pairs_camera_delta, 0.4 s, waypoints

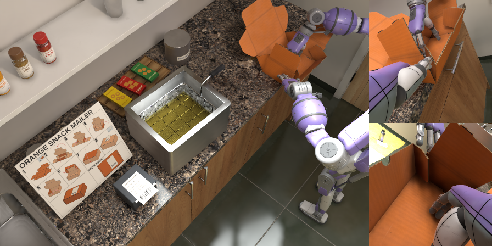R 523 -305 1771, -1 55 83, -74 56 -38, 80, tips 16 -1 124, 21 95 125, 4 92 125, -12 96 121. L 462 -118 1631, 1 49 87, 3 87 -49, 27, tips 55 -104 74, 22 -138 103, 4 -153 102, -18 -144 97. Base. Camera 2234, -1 -55 -83

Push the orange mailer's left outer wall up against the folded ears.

R: position x=+3 y=+7 z=+12 rotation rx=-0.1 ry=+0.6 rz=-0.7 grip=+13 thumb thumb_x=-3 thumb_y=-5 thumb_z=-1 index index_x=+0 index_y=+0 index_z=+1 middle middle_x=-1 middle_y=+16 middle_z=+0 ring ring_x=+0 ring_y=+0 ring_z=+0 | L: position x=+2 y=-3 z=+2 rotation rx=+0.0 ry=+0.3 rz=+0.5 grip=+4 thumb thumb_x=+0 thumb_y=+0 thumb_z=+0 index index_x=+8 index_y=-8 index_z=-12 | base forward=+0 left=+0 turn_left=+0.0
